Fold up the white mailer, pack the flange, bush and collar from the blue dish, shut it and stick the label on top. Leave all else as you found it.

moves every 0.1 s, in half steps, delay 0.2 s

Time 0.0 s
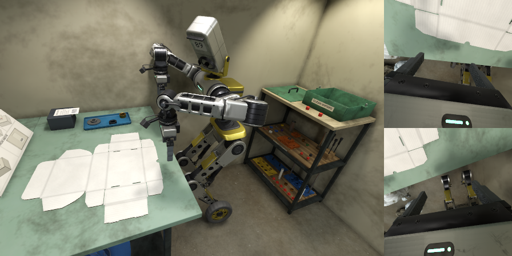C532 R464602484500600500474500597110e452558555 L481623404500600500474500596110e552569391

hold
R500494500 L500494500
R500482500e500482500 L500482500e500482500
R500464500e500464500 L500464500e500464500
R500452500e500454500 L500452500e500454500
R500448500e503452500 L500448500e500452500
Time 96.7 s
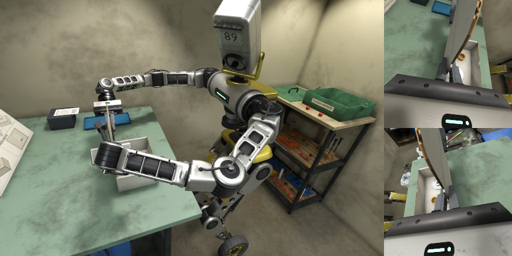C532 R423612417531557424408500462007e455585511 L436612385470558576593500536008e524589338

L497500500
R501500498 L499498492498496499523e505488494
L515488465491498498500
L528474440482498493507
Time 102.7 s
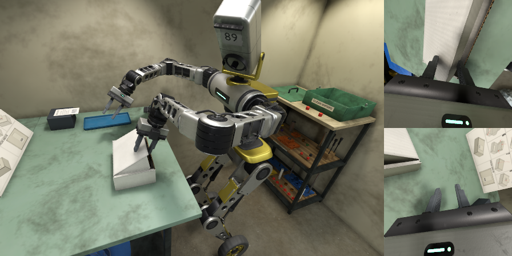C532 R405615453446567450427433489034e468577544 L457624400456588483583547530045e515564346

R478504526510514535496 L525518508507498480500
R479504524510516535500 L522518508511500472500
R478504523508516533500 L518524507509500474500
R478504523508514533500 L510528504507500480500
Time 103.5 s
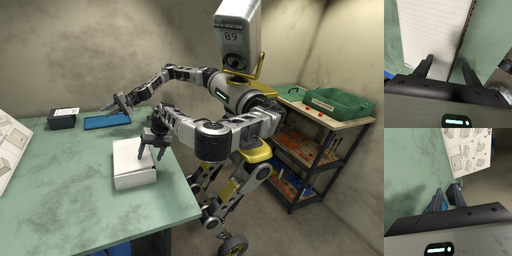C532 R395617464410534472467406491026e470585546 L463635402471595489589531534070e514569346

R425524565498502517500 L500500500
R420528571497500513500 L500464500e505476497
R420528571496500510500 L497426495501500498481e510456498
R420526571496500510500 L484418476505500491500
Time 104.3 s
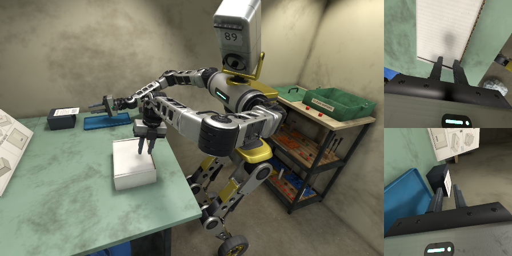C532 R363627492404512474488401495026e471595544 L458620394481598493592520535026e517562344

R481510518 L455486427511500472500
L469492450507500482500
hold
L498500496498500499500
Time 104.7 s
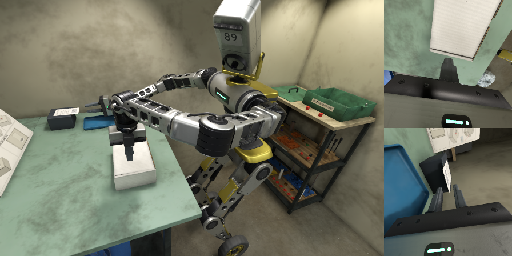C532 R357630497404510473490401497026e471599541 L449617380500600501594500535000e514564347

hold
hold
R469504489
R442508481
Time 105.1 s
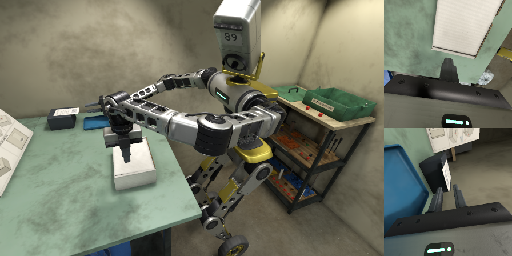C532 R357630497404510473490401497026e471599541 L449617379500600500594499535000e514564348

R439510479
R455508488 L500500500
R476502495
R491500498
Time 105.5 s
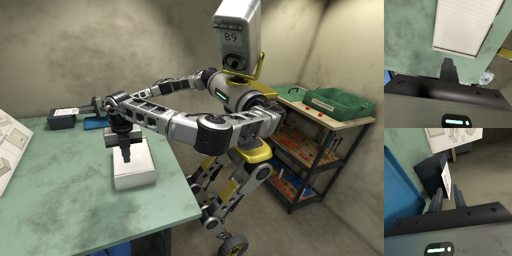C532 R346631494404510473490401497026e465603528 L449617379500600500594500535000e514564348

hold
R500502500500500500474
hold
hold
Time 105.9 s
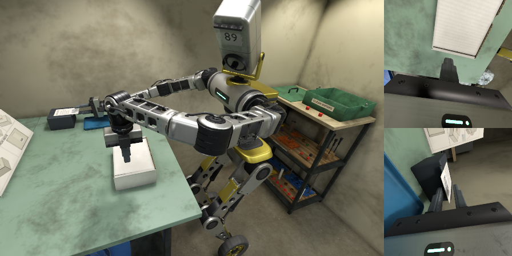C532 R345631494404510473490401497015e464603526 L449617379500600500594500535000e514564348

hold
R500496500
R500476500500502500500
R501456498
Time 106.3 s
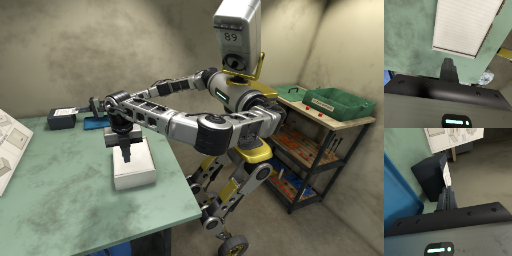C532 R345631494404510473490401496000e464603526 L449617379500600500594500535000e514564348

R514454491500500500500
R524462481
R530472478
R541474472
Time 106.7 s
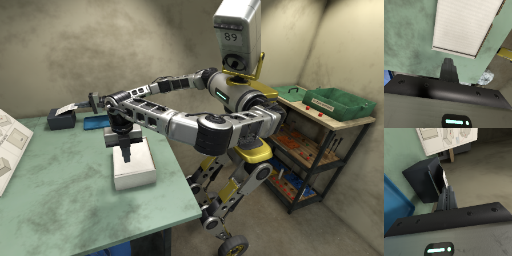C532 R347622491404510474491401497000e465598532 L449617379500600500594500535000e514564348

R561478457
R577484445500500497500
R582492442501500496500e510474525
R584496440e507482517
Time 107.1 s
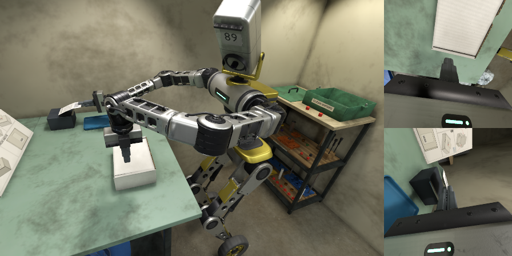C532 R360618483404511474490401497000e467591540 L449617379500600500594500535000e514564348

R582498439501500498500
R582498439501500496500
R582496439
R582496439501500498500
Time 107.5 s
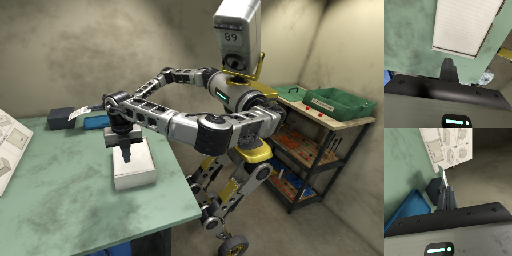C532 R378617470404514474487401495000e468588542 L449617379500600500594500535000e514564348

R581496438501500498500
R581496438500502497500e484506473
R583498437500502497500e480508465
R582498439500500497500e480512459
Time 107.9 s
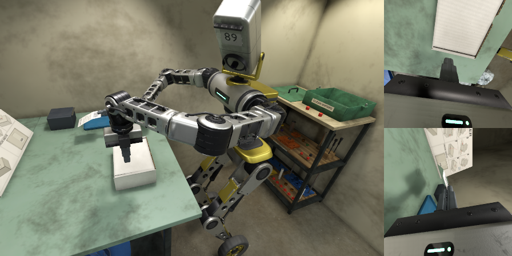C532 R395617457405516475485401494000e466590539 L449617379500600500594500535000e514564348

R584500440500500497500
R584498440501500498500
R582496439503500497500
R582496439501502496500
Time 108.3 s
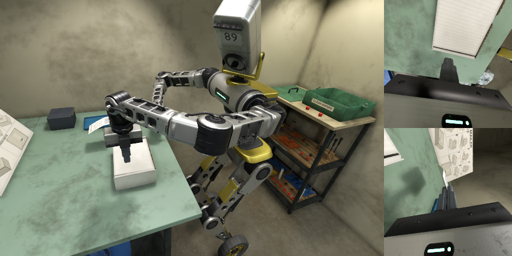C532 R414616444405518475483402494000e462594529 L449617379500600500594500535000e514564348

R584498440e481520418
R568498453
R534498476500500500500
R508502494
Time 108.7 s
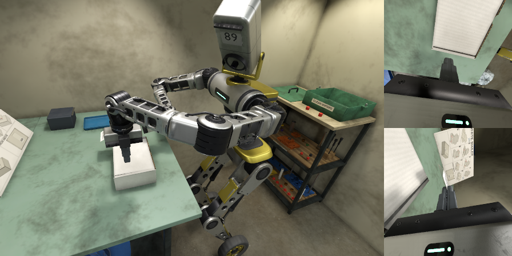C532 R430615432405520476481402493000e458598513 L449617379500600500594500535000e514564348

hold
hold
hold
R530504468 L480508533
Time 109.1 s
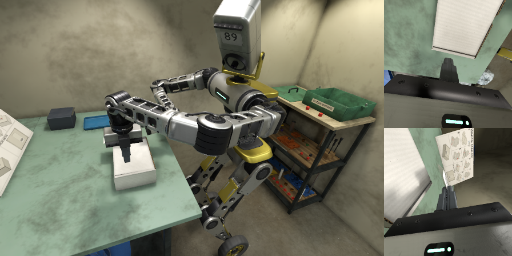C532 R432616432405520476481402493000e458599512 L449617379500600500594500535000e514564348

R562510437 L459516565
R577518426 L451520582500502500500e447506573
R571526437 L452518580e452506577
R557538459 L453520581e456512581
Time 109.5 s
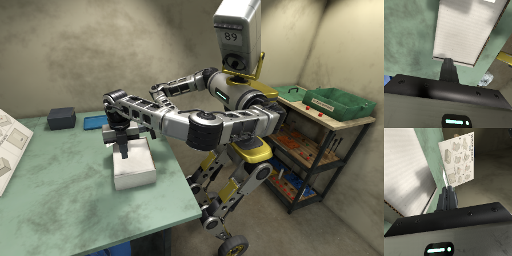C532 R442618421405520476481402493000e459604498 L442620390501600500594499535000e506566357

R540546482 L457526577e462518581
R525546498 L468542562e471526567
R516536503 L479556543e483528547
R507520501501500498500 L487552521e492528525
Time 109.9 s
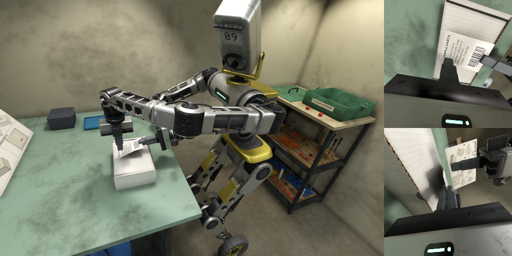C532 R451626416405520476481402494000e463610489 L434625406501600500594499535000e498569374

R503506500 L495536506
L500520500
R500502500500500500513
hold
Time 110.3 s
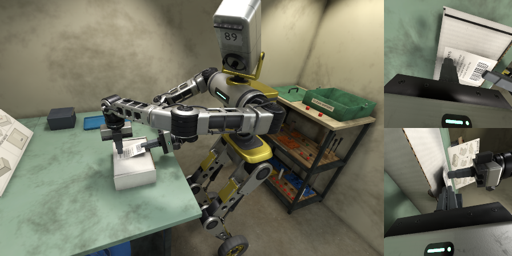C532 R452629416405521477481402493000e464611488 L432633409500600500594500535000e497573377

hold
hold
hold
hold
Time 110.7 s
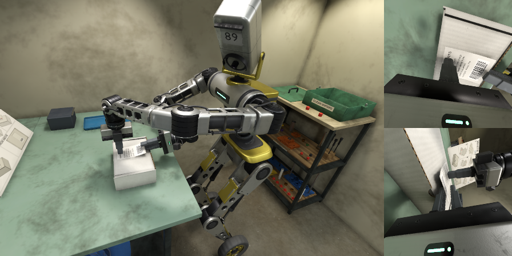C532 R452629416405521476481402493013e464612488 L432633409500600500594500535000e497573377

hold
hold
R497500500
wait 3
R525494508e511518499 L501512498
R544488520e535560517 L501514498
R526486546500496497500e540570561
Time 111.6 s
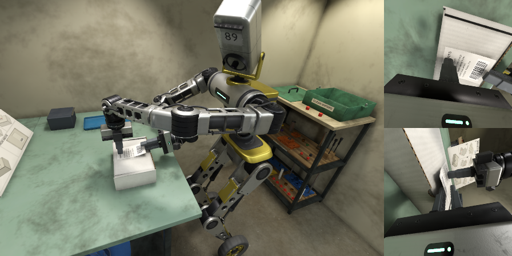C532 R452629416405520477481402493013e465613489 L432633409500600500594500535000e497573377

R490484573500494494510e529548604
R460478582501492493500e519518625
R446474578501492490524e506486624
R434472573502494489500
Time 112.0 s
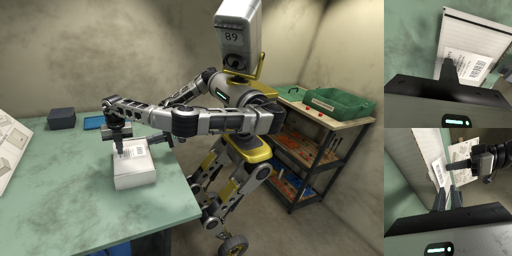C532 R456625428407524473478403492024e471623507 L432633409499600500594500535000e497573377

R428468567503494487519 L501512498
R427466563505494485500 L501500498500502500500
R432470560503496487500 L503488503499502502522
R459480538501498493500 L517484517499500502500
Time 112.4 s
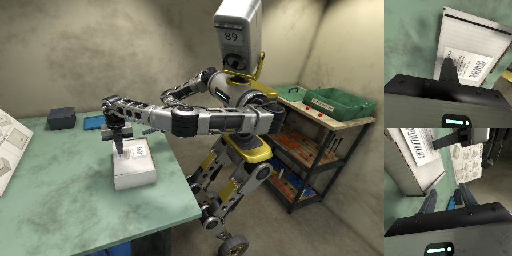C532 R442619443411533469469405489061e470611531 L432633409499600500594500535000e497573377

R487492515 L532490533
L538498541
R498500499500500500500 L536502541
L522514527
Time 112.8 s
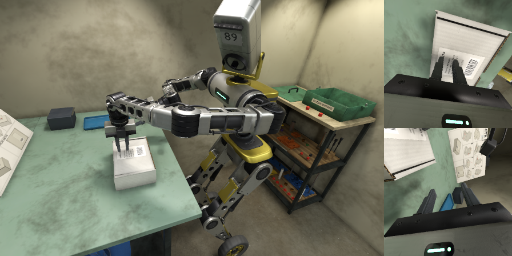C532 R435615450413537468465407488061e472606538 L437631414498600499594502534022e498572374

L508526509e499508502
L502522501e499506502
L500510500e500502500
L500498500e503496500
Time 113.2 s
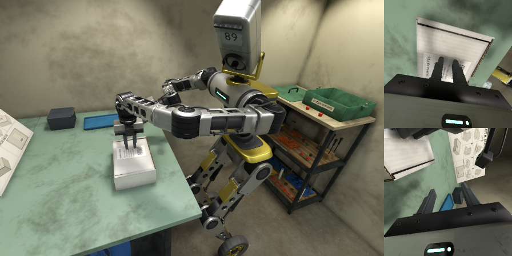C532 R434615450413537468465407488061e472605538 L440633418498600499594502534022e498572374

Re496502499 L504484493
L517482456
L527490423
L522518437
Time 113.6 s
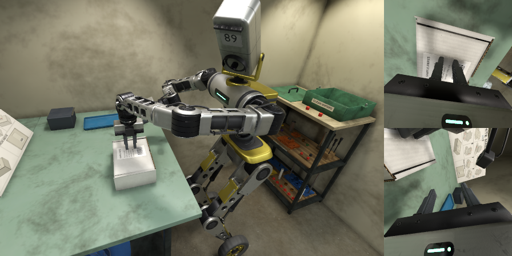C532 R434615450413537468465407488061e471605538 L441631417499600499594502534022e499569371

R500502500 L508528478
L500520500
L500510503
L500498503
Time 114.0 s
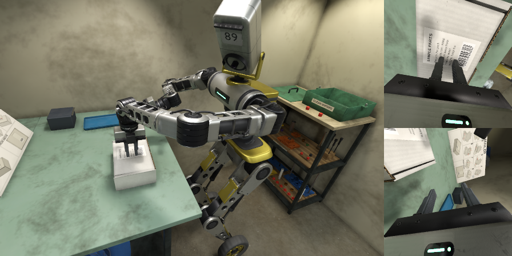C532 R435615450413537468465407488061e471605538 L445633407498600499594502534022e502571363

L500484503501500498540
L500482503500500500540
L500490500500500500540
L500500500500500500522
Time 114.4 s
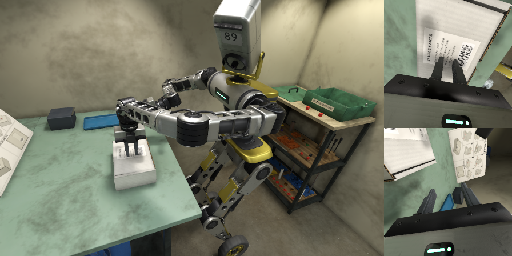C532 R434616450413537468465407488061e471605538 L445631407498600500594502534039e502570363

hold
hold
L500502500
R500500500 L500514500
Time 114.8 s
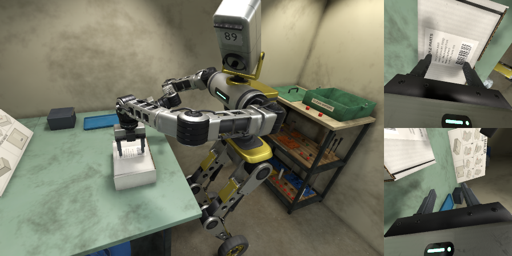C532 R435615450413537468465407488061e471605538 L445631407498600499594502534076e502570363

L500526500
L499522502
L500510500
L500498500
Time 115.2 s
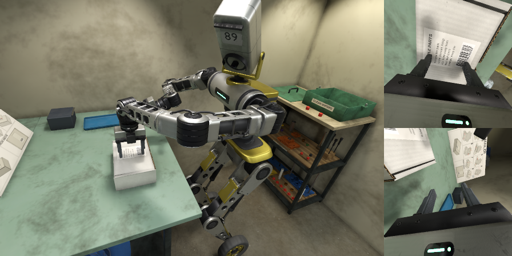C532 R435615450413537468465407488061e471605538 L445633407497600499594503535076e502571363

L496484507
L483482544
L473494577
L480516562
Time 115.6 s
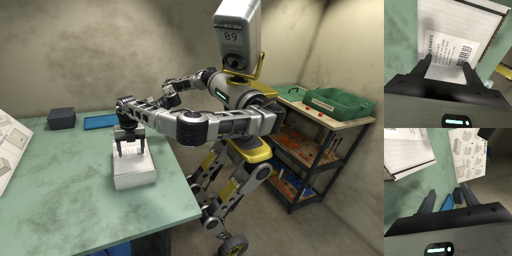C532 R435615450413537468465407487061e471605538 L443631410498600499594502535076e501570366

L493526523
L498520499
L500506497
L505472491501500498500e504480490
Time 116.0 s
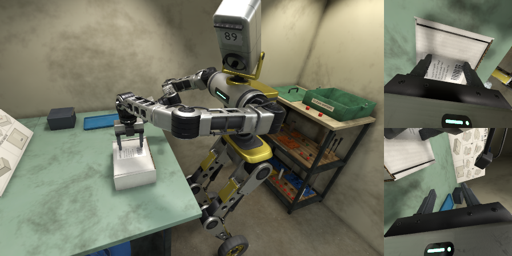C532 R435615450413537468465407488061e471605538 L440633419498600499594503534076e498572374

L514438481503500500500e515458471
L533434459505500504500
L551458438508500507500
L560474425510500506500
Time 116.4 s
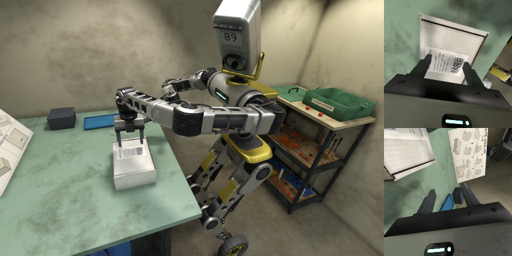C532 R435615450413537468465407488061e471606538 L444624414496600501594503534076e501566367

L564478423509500505500
L563478425508500507500
L563480425508498507500e585492415
L564480423508498507500
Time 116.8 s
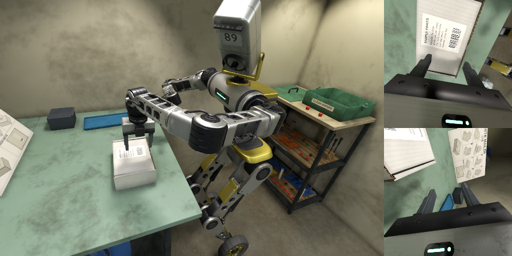C532 R434615450413537468465407488061e471606538 L457618398491599507594506535076e515565346

L563480425508500507500
L561480423508500507500
L561480423509500508500
L563480425509500508500
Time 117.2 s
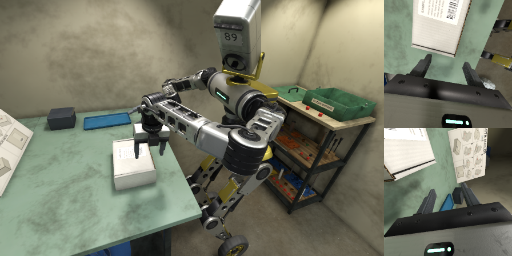C532 R434615450413537468465407488061e471606538 L470614382485598513593509536076e535565331

L563480425508500507500
L563480425508500507500e608506477
L557480431508498507500
L537488458
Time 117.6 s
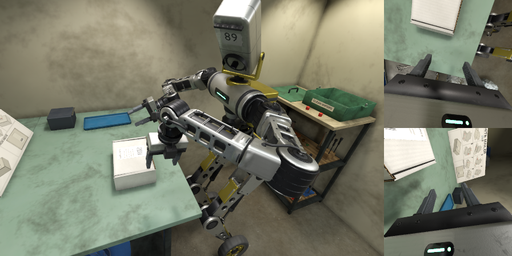C532 R434615450413537468465407488061e471605538 L483610366479596519592513537076e558568323

L513496485
hold
hold
hold
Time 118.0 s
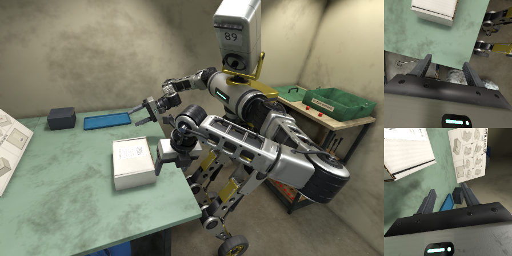C532 R434615450413537468465407488061e471605538 L488608360477595521592514538076e566569322

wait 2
R503500500
hold
R500500500
hold
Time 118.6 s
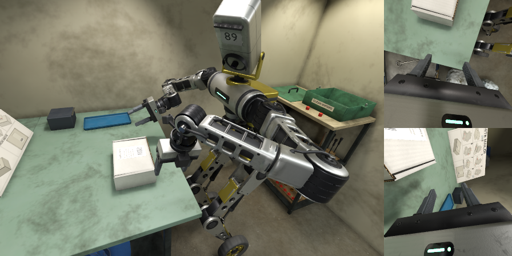C532 R435615450413537468465407488061e471606538 L488608360477595521592513538076e566569322

hold
hold
hold
hold
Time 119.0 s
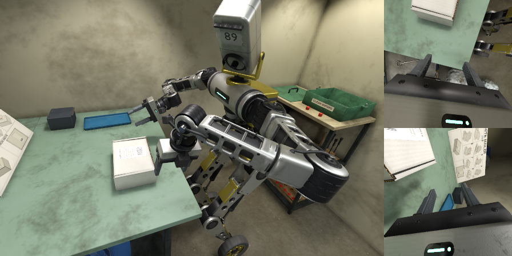C532 R435615450413537468465407488061e471605538 L488608360477595521592513538076e566569322

hold
hold
hold
hold
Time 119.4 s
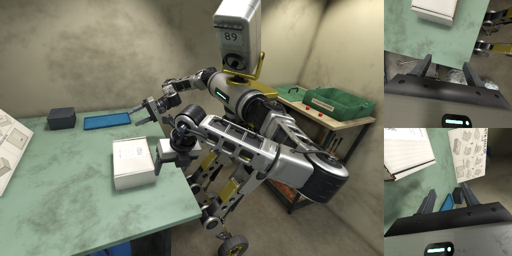C532 R435615450413537468465407488061e471605538 L488608360477595521592513538076e566569322

done
